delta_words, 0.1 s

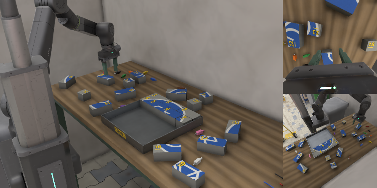R -208 611 1576, 0 100 -1, -68 0 -73, 60. Camera 1555, -3 43 90, 100 7 0

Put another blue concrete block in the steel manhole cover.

R left 29 down 5 away 41 ccw 1
